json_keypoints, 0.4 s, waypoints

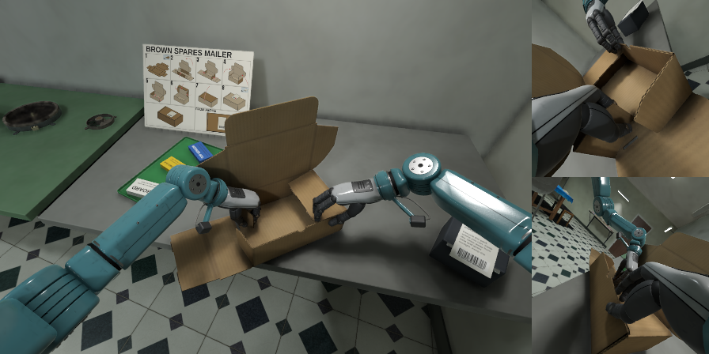R 512 -148 876, 1 37 -93, 8 93 37, 19, tips 21 33 123, 21 70 125, 5 65 125. L 546 48 818, 6 -3 -100, -40 91 -5, 0, tips 18 -39 124, 21 -55 125, 5 -50 123. Base. Head 0 45. Camera 142 0 1379, 71 0 -70, 0 -100 0
{"right": {"points": [510.7, -192.6, 987.1, 510.5, -166.3, 868.4, 513.7, -129.8, 883.0], "thumb": [21.0, 33.0, 123.4], "index": [20.8, 70.1, 124.9], "middle": [4.5, 64.7, 125.0]}, "left": {"points": [538.5, 52.2, 937.6, 541.6, 57.6, 817.3, 549.6, 39.3, 818.4], "thumb": [18.2, -39.1, 123.8], "index": [21.1, -54.6, 125.4], "middle": [4.8, -50.2, 123.4]}, "base": [0.0, 0.0, 0.000], "head": [-0.002, 0.780]}

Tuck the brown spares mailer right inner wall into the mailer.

{"right": {"points": [523.9, -177.9, 974.8, 524.1, -164.3, 853.7, 524.1, -123.8, 865.6], "thumb": [15.4, 31.1, 123.6], "index": [20.8, 71.2, 124.9], "middle": [4.5, 63.7, 124.9]}, "left": {"points": [538.6, 49.9, 925.3, 539.0, 56.7, 805.1, 546.9, 38.4, 805.8], "thumb": [16.7, -49.5, 119.5], "index": [20.1, -46.0, 121.6], "middle": [4.3, -49.5, 123.3]}, "base": [0.2, -0.2, 0.001], "head": [0.000, 0.780]}
